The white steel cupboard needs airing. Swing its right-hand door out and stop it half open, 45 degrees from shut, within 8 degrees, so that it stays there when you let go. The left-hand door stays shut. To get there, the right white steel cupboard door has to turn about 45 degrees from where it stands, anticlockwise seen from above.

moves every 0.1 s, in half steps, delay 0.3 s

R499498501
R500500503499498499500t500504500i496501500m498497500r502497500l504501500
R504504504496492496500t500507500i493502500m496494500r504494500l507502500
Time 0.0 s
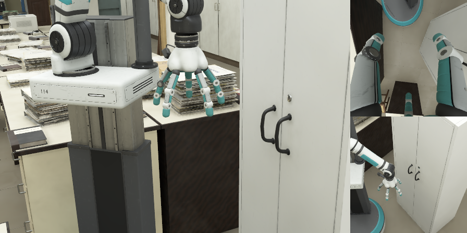C519 R506585521500600500593500464158t500410647i585472647m553573647r447573647l415472647e439466575

R511508505490484493500t500510500i491503500m494492500r506492500l509503500
R517514508484478490500t500510500i491503500m494492500r506492500l509503500
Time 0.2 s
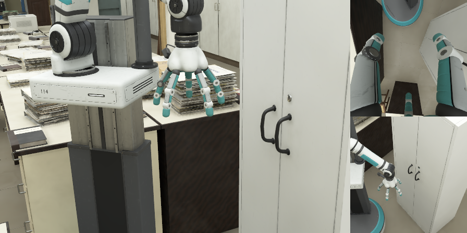C519 R506585521500600500594500465158t500411647i584472647m552572647r448572647l416472647e439466575

R521518509480474486500t500508500i490503500m494492500r506492500l510503500
R524520512480472483500t500506500i490503500m494492500r506492500l510503500
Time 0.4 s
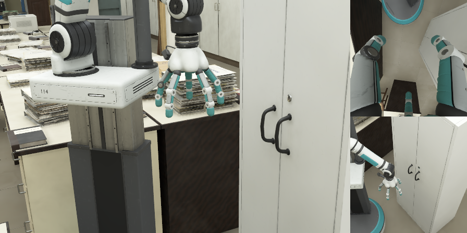C519 R507586522503600496595496470148t500418647i578474647m548567647r452567647l422474647e439466576

R523520511480470483500t500505500i490504500m494491500r506491500l510504500
R523520511481470485500t500506500i490504500m494491500r506491500l510504500
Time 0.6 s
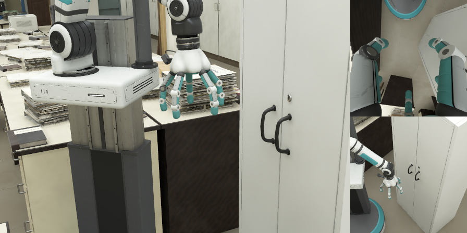C519 R510588522508599490597490480136t500424647i572476647m545562647r455562647l428476647e438466577

R523518508481470485500t500507500i490504500m494491500r506491500l510504500
R524518507480470483500t500508500i490503500m493491500r507491500l511503500
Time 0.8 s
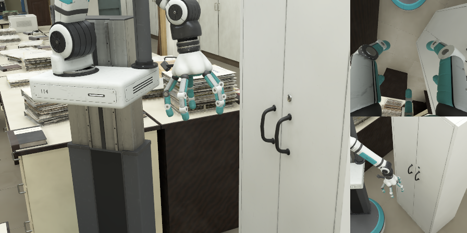C519 R513590523516597484598483492125t500427647i566478647m541556647r459556647l434478647e438465579

R523518508478470485500t500508500i489503500m493491500r507491500l511503500
R521518509480470486500t500508500i489503500m493491500r507491500l511503500
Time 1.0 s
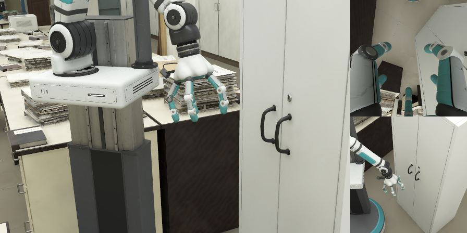C519 R516592524523595479597478504113t500432647i560481647m537551647r463551647l440481647e438465579

R523516508481470485500t500508500i489504500m493491500r507491500l511504500
R523516508481470485500t500508500i489504500m493491500r507491500l511504500
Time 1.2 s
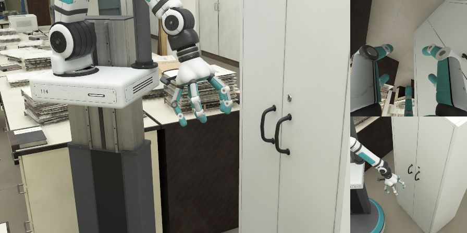C519 R519594524531592475595473518101t500437647i554483647m533545647r467545647l447483647e438465579

R523516511481470485500t500509500i489504500m493490500r507490500l511504500
R523518511483470483500t500510500i494502500m497495500r503495500l506502500
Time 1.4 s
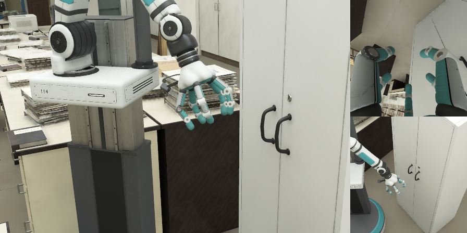C519 R522596525539588472590470530089t500442647i547485647m529540647r471540647l453485647e439466579

R521518509483470483500t500511500i494502500m497495500r503495500l506502500
R520516511481470485500t500511500m498497500r503497500
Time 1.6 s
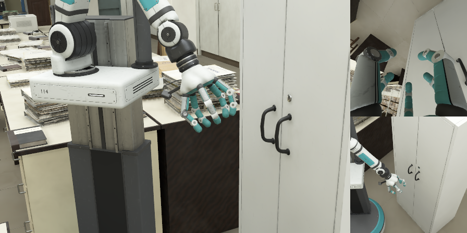C519 R525598526547584471585468542076t500447647i541487647m525535647r475535647l460487647e441466578

R521516512481470485500t500506500
R521518512483470483500t500506500
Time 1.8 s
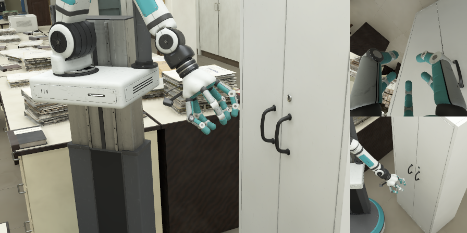C519 R528600527555579472577466554067t500454647i537488647m523532647r477532647l463488647e444468576

R520518511484468482500t500504498i495501498m497496498r503496498l505501498
R519516509484468482500t500507498i490503497m494492497r505492497l510503497
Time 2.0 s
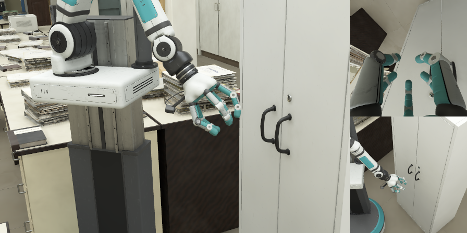C519 R531602528562574473568466565060t500460647i535489647m522530647r479530647l465489647e447469574

R519516509484470482500t500501500i500499500m500501500r499500500l499500500
R520516511484470482500i503499501m502503501l496499501
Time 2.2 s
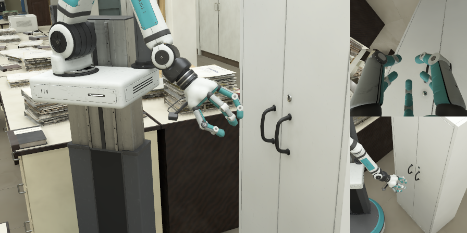C519 R534604530570568476558467574056t500463647i534489647m521529647r480529647l466489647e450471571

R521516509484470482500
R521516509484470482500
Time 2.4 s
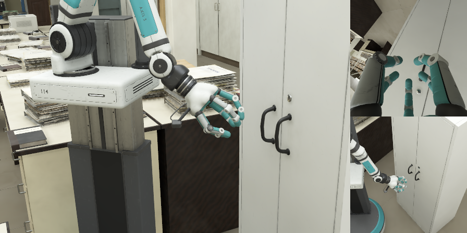C519 R536606531576562481547468582048t500466646i529490645m518525645r482525645l471491645e454474567

R519516509481470482500
R519516509481470482500i501500500
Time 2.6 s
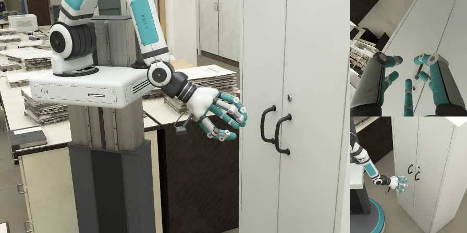C519 R539607532582556486535471589054t500464646i533489646m521529646r479528646l467489646e458477563

R519514509484472482500
R517514511484472482500
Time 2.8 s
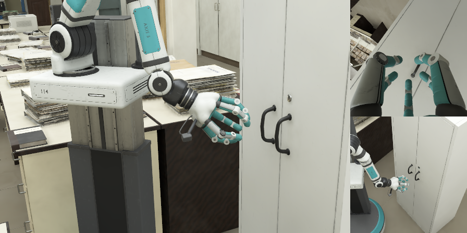C519 R542609533587549492523475594055t500464647i533489646m521529646r479529647l466489646e461482558

R519516512483470481500
R519516512481472479500
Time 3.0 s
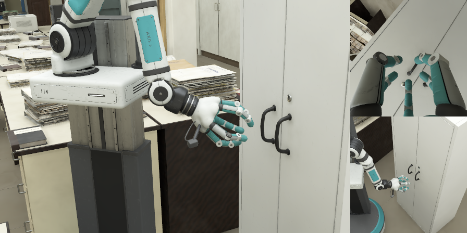C519 R544611534590543499511480597055t500464647i534489646m521529646r479529647l466489646e464486554

R520516514483474481500
R522516515485476483500
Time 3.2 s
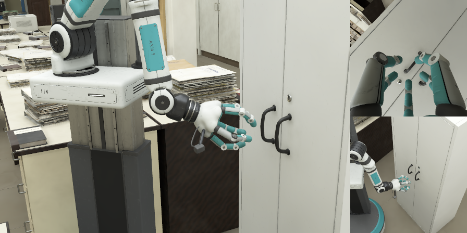C519 R546612536593537506499486599055t500464647i534489646m521529646r479529647l466489646e467491550

R521512512490482487500
R520508511494490492500
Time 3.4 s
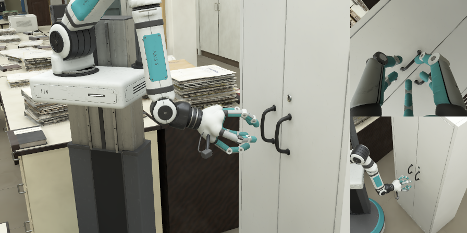C519 R549614537594531513488494599055t500464647i534489646m521529646r479529647l466489646e470496546

R513504507497496497500
R504500504
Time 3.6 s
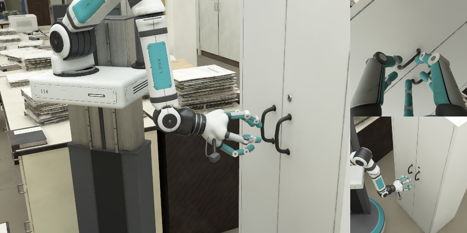C519 R552616539594527519481498598055t500464647i534489646m521529646r479529647l466489646e472500544

hold
hold
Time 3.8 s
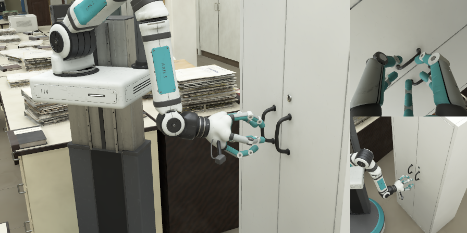C519 R553617540594526520479500598055t500464647i534489646m521529646r479529647l466489646e473502544

hold
hold
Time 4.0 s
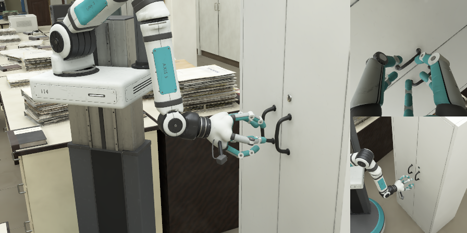C519 R553616540594526520479500598055t500464647i534489646m521529646r479529647l466489646e473502544

hold
R496496502
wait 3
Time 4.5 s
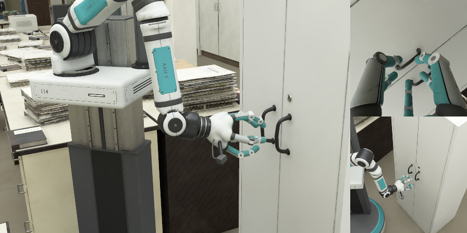C519 R553616540594526520479500598055t500464647i534489646m521529646r479529647l466489646e473502544

R507502504
R519504507
R534508511
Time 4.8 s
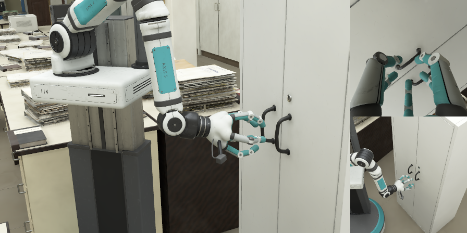C519 R553616540594526520479500598055t500464647i534489646m521529646r479529647l466489646e473501544

R546512513
R550514514
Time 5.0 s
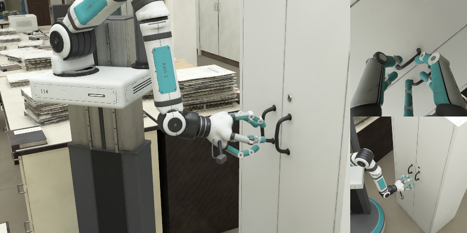C519 R554617540594526520479500598055t500464647i534489646m521529646r479529647l466489646e474502545

R547512512
R538510509
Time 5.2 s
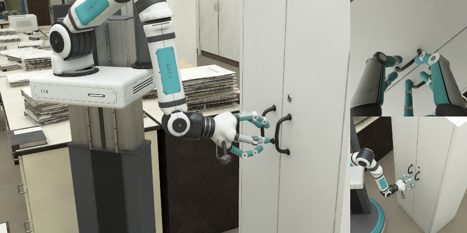C519 R559618541594526520479500598055t500464647i534489646m521529646r479529647l466489646e477504547

R531508508t500502500i499500500m499499500r501499500l501500500
R521504504t500505500i496501500m497496500r503496500l504501500
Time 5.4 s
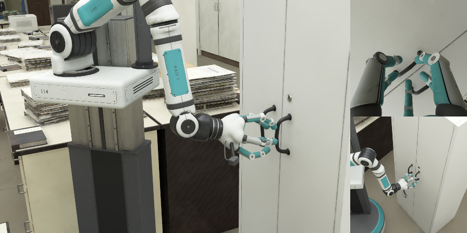C519 R565619542594526520479500598055t500464647i534489646m521529646r479529647l466489646e480507548

R511502505t500505500
R504498504t500505500i496502500m497496500r503496500l504501500
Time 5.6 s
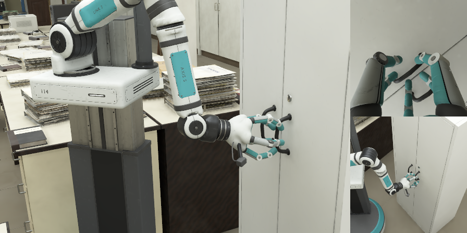C519 R569621543594526520479500598055t500464647i534489646m521529646r479529647l466489646e482508549

R500498503t500505500i496502500m497496500r503496500l504501500
R497498503t500505500i496501500m497496500r503496500l504501500
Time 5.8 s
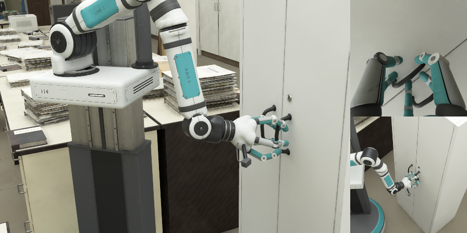C519 R571621544594526520479500598050t500467647i532489646m520527646r480527647l468490646e483509550

Rt500505500i495501500m497496500r503496500l504502500
R497498503t500505500i495501500m497496500r503496500l504502500
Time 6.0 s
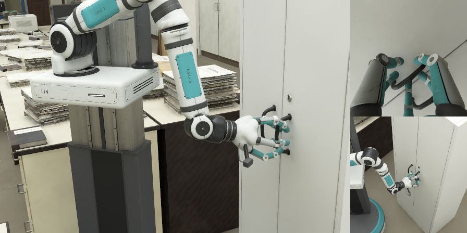C519 R572621544594526520479500598044t500470647i530490646m518525646r482524647l470490646e483509550

Rt500505500i495502500m497496500r503496500l505502500
R497498503t500505500i495502500m497496500r503496500l505501500
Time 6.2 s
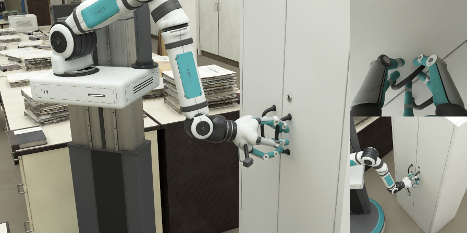C519 R572621544594526520479500598038t500473647i527491647m516522647r484522647l472491647e483509550

R499498504t500505500i495502500m497496500r503496500l505501500
Rt500505500i495502500m497496500r503496500l505501500
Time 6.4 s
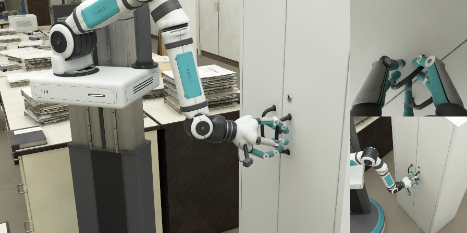C519 R572621544594526520479500598032t500477647i525492647m515520647r485520647l475492647e483509550

Rt500505500i495502500m497496500r503496500l505502500
R497498503t500505500i495502500m497495500r504495500l505502500
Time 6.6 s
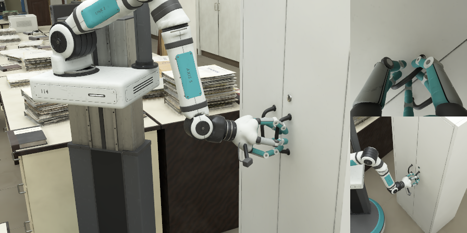C519 R572621545594526520479500598026t500480647i522493647m513518647r487518647l478493647e483509550

Rt500505500i494502500m497495500r504495500l505502500
R497498503t500505500i494502499m496495499r504495499l505502500
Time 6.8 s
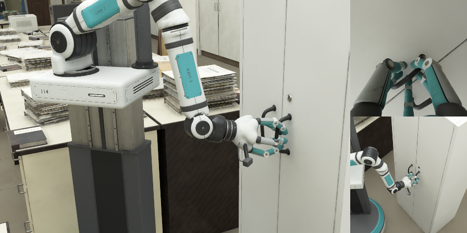C519 R572621545594526520479500598021t500483647i519494647m511516647r489515647l480493647e483509551

Rt500505500i493503499m499499499r504495499l505502500
Rt500505500i493504499r504495500l506502500
